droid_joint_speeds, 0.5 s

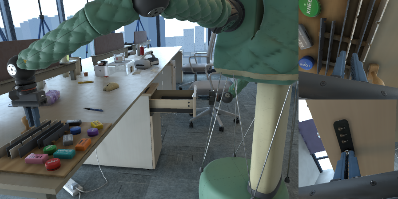R joints 3 63 -71 115 -102 -49 48, 451 -250 605, 87 49 0, 0 0 -100, 4. L joints 50 101 -76 79 103 -67 -84, 438 999 831, 0 0 -100, 87 49 0, 14. Torso joints 636. Base. Camera -412 1295 1140, 64 -71 -29, -75 -66 -5

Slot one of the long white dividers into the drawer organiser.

[0.00, 0.00, 0.00, 0.00, 0.00, 0.00, 0.00, 1.00, -0.05, -0.06, -0.07, -0.03, 0.01, 0.13, 0.00, 0.88, 0.000, 0.000, 0.000, 0.000]
